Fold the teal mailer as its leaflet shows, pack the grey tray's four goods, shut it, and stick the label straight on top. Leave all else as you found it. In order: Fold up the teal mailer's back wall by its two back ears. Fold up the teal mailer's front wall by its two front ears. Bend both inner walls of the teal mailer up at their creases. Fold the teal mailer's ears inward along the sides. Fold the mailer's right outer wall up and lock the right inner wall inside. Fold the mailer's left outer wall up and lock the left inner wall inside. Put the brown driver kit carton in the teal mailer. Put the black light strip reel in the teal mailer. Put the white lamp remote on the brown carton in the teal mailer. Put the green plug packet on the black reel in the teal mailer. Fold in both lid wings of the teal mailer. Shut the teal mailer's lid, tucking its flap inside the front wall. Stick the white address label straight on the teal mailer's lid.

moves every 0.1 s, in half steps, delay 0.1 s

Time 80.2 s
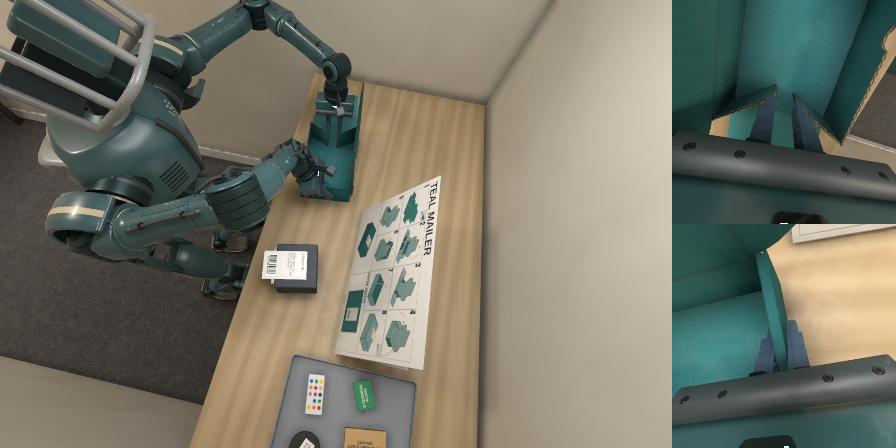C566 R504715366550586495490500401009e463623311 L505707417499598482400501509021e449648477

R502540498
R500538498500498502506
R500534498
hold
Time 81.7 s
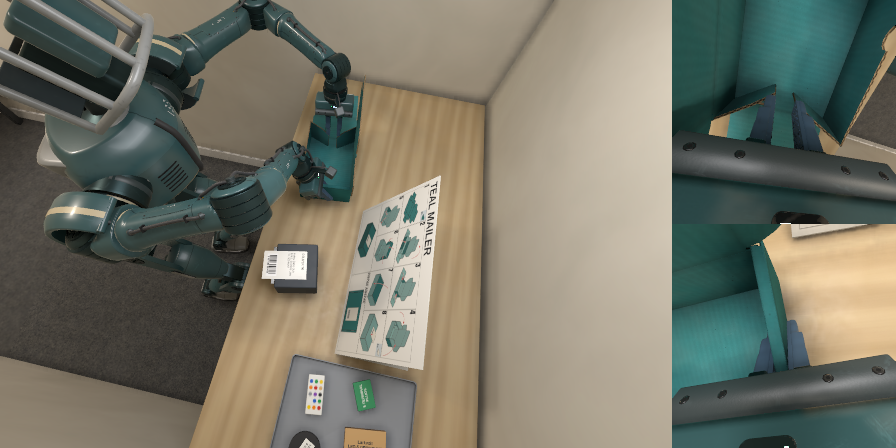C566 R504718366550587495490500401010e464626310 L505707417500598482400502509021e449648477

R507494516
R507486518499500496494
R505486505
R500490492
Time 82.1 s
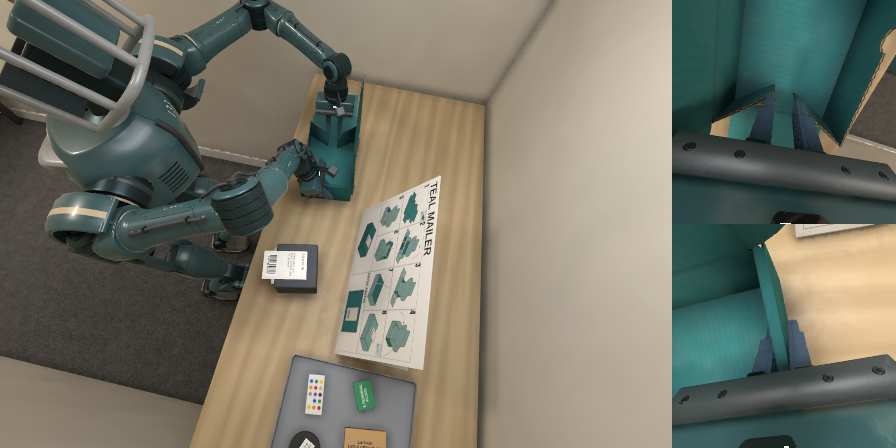C566 R504717368548587495490500400009e464626310 L505707417499598482400501509022e449648477

R500494488
R502496492501500496500 L498514502
R503496496
hold
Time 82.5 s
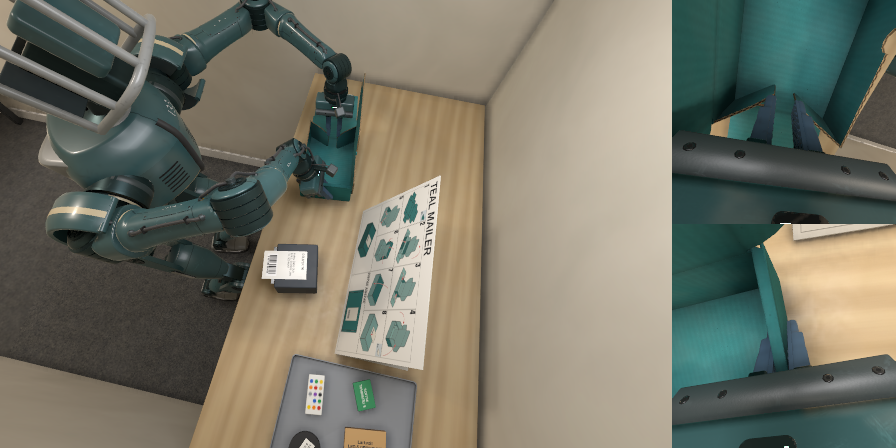C566 R504716367549587495490499400009e464625309 L505707417499598482400501510020e449648477

R502500498
R502516498
R502532498e505514507
R502528498
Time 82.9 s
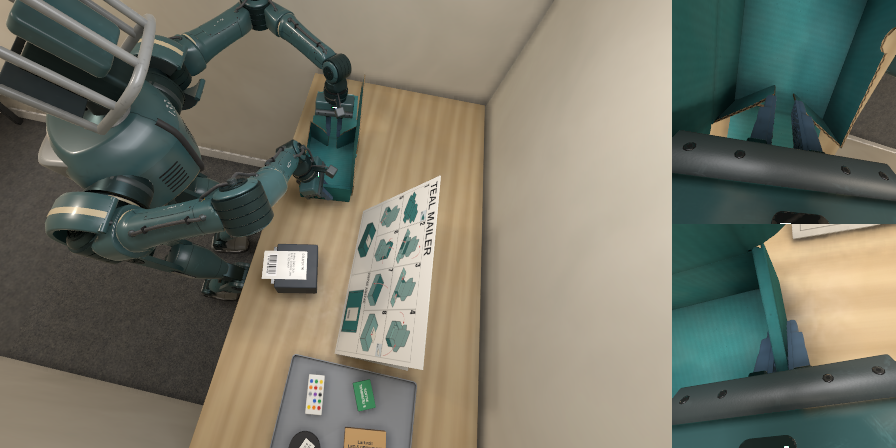C566 R504717366550587495490500400009e464626310 L505707417499598481400501510020e449648477

hold
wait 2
R500532498
R500538498
R500540498
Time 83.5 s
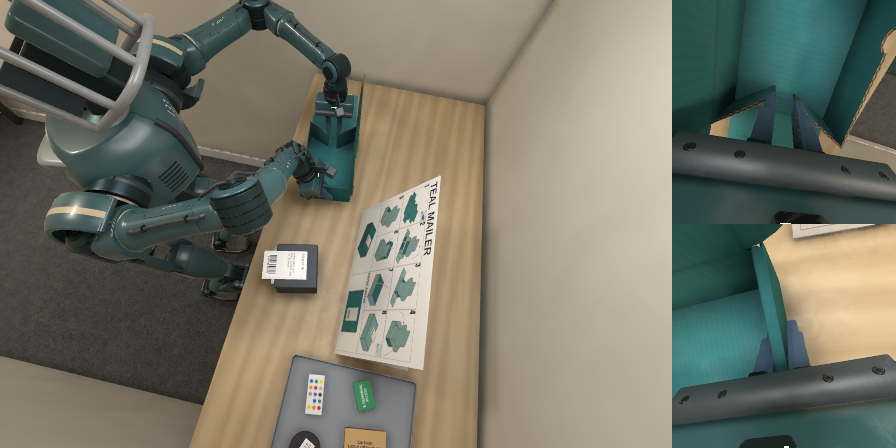C566 R504717366550587495490500400009e464626310 L505707417500598481400502509020e449648477

hold
hold
hold
R504522503500500498505
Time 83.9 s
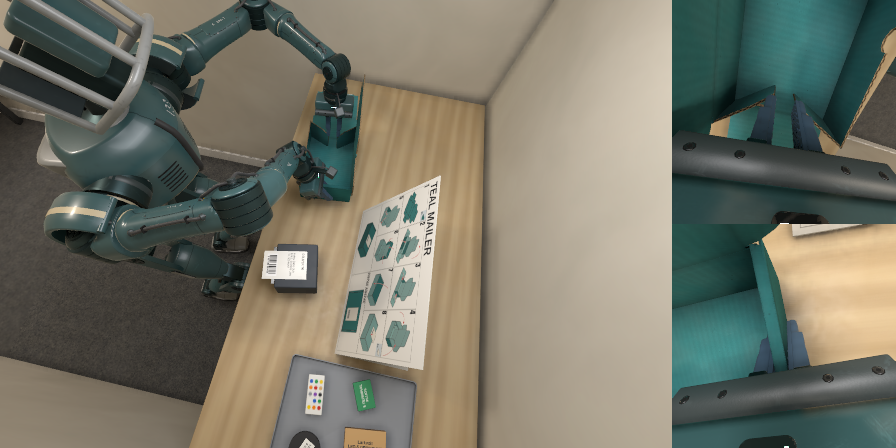C566 R504718366549587495490500400009e464626310 L505707417500598481400502509020e449648477

R504508509
R505494515
R507486518499500496493
R504486503
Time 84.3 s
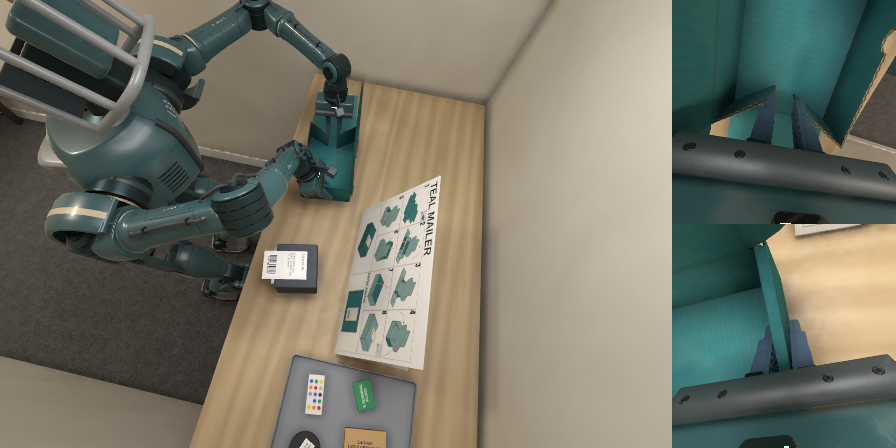C566 R504717368548587496490500400015e464626310 L505707417499598482400501509021e449648477

R500490490e495484497
R500494488
hold
R503496496501500496497
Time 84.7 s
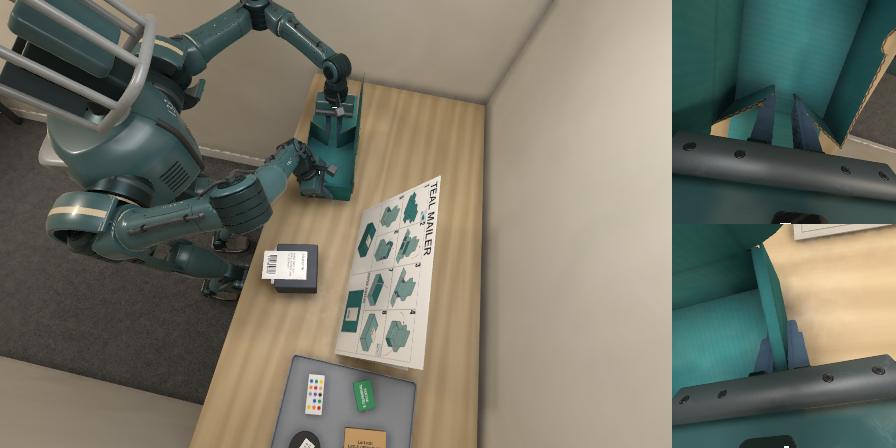C566 R504716367548587495490499400009e464624310 L505707417499598481400501510020e449648477

hold
hold
R503516496
R503532496
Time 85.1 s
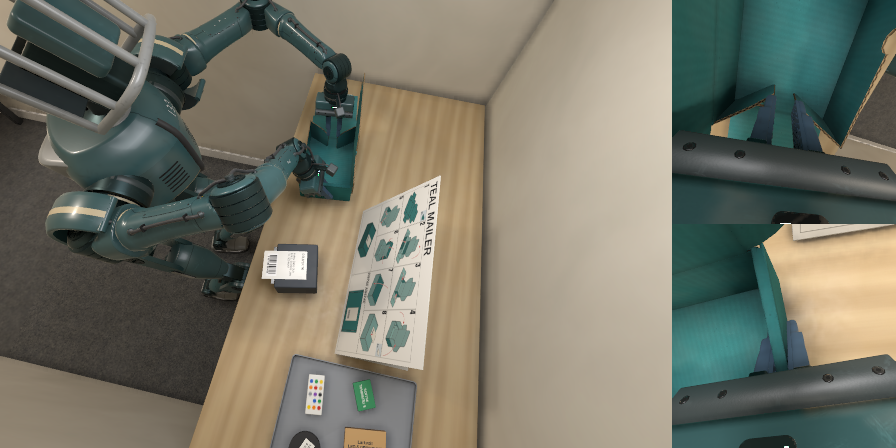C566 R504716367549587494490499401009e464624310 L505707417499598481400501510020e449648477

R503530496
hold
hold
R503534496
R503542496
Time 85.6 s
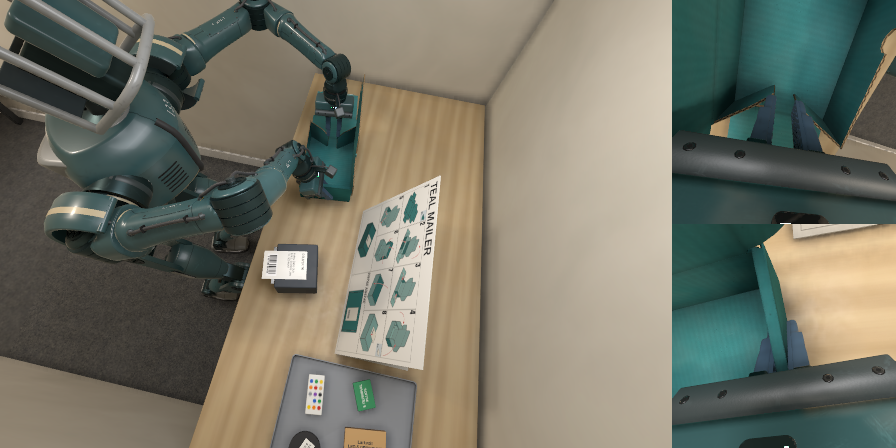C566 R504717367550587495490500400009e464626310 L505707417500598481400501510020e449648477

hold
R501542496500500500504
hold
hold
hold
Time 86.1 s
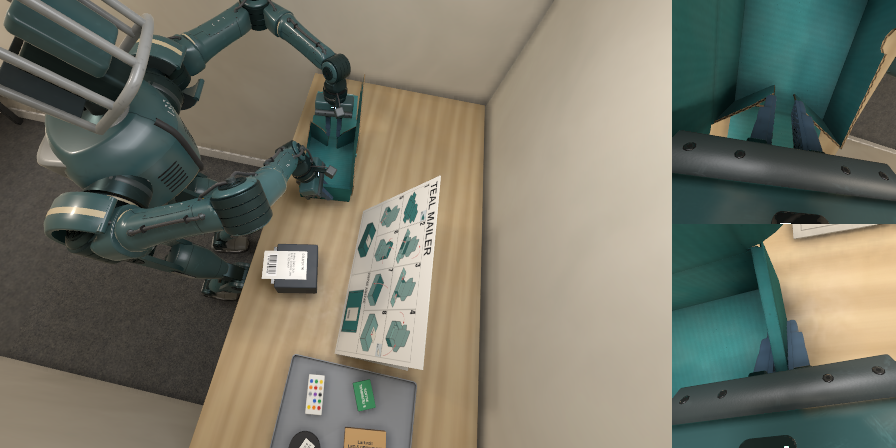C566 R504717367550586495490500400009e464626310 L505707417500598481400502509020e449648477

hold
R501540496500500502508
hold
hold
hold
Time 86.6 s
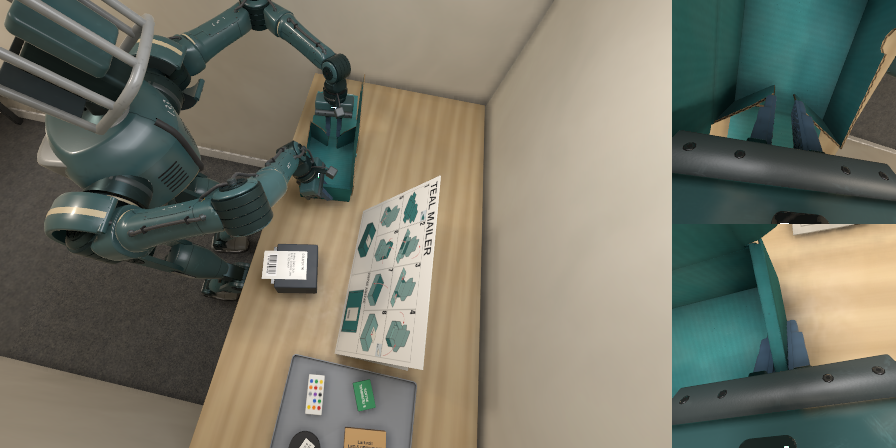C566 R504718367548587495490500400009e464626310 L505707417500598481400502509020e449648477

hold
R503542496
R503550496e511536508
Re509532504
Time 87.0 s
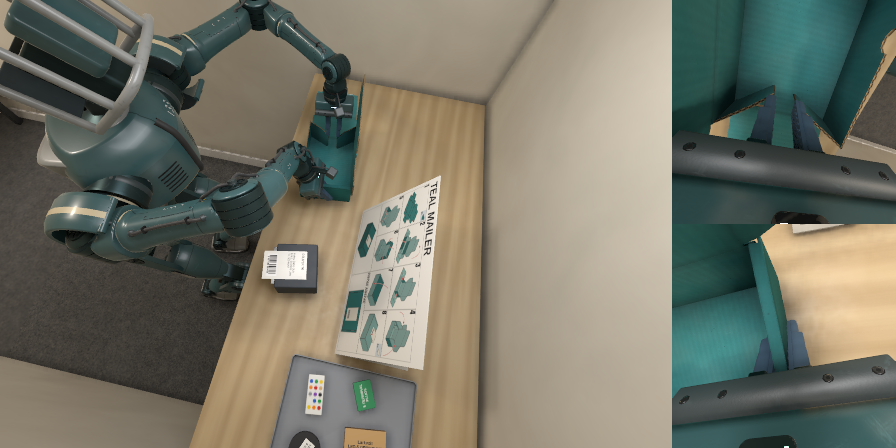C566 R503718367547588496490500400010e465627310 L505707417500598481400502509020e449648477

R505546497497500493508
hold
hold
hold
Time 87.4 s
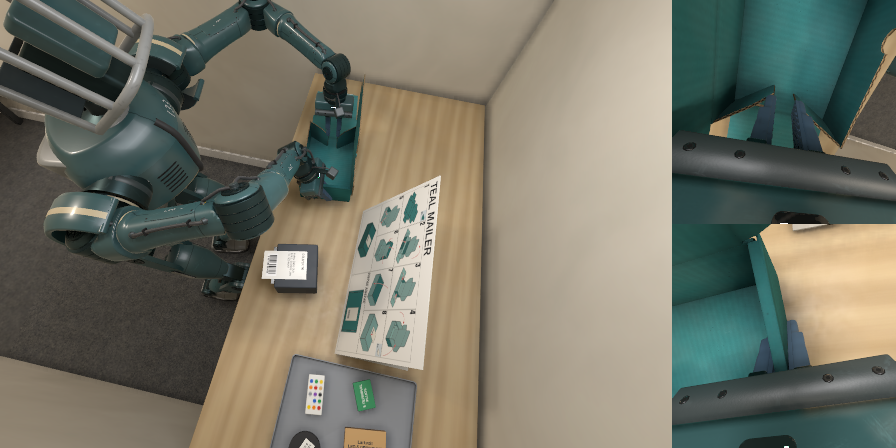C566 R503718367547588496490500400010e465628309 L505707417500598481400501509020e449648477

hold
hold
R507520495500500492492
R507498495
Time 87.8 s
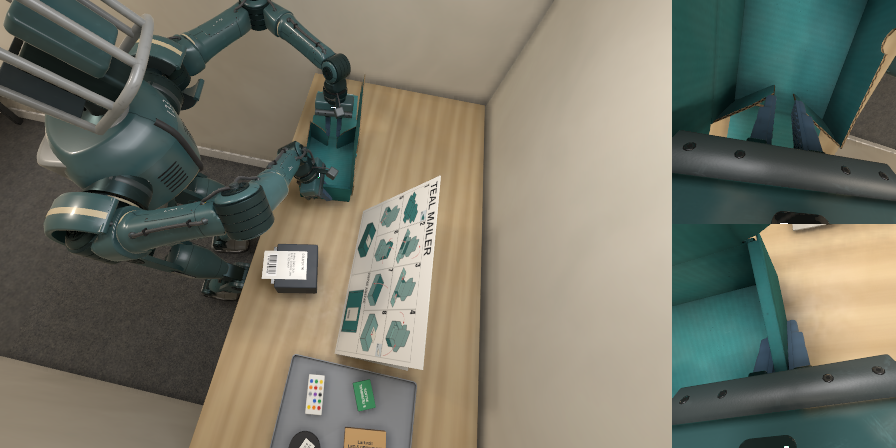C566 R503719367546588496490500400009e465628309 L505707417500598481400501509020e449648477

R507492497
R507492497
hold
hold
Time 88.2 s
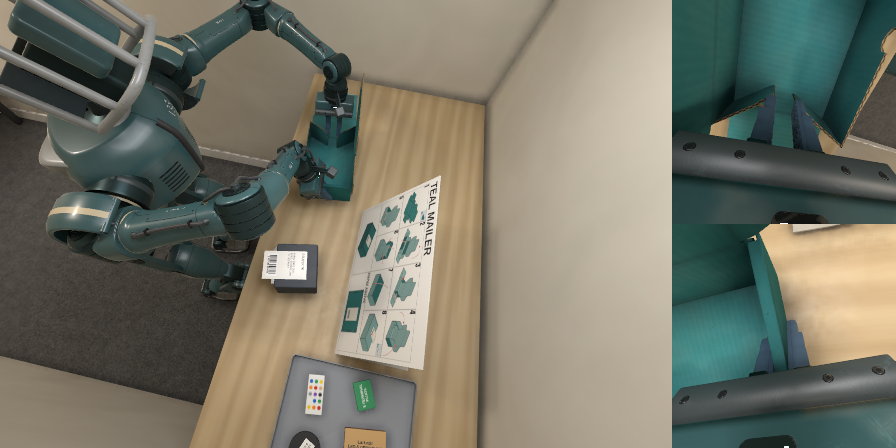C566 R503718367547588495490500400009e465628308 L505707417499598481400501510020e449648477

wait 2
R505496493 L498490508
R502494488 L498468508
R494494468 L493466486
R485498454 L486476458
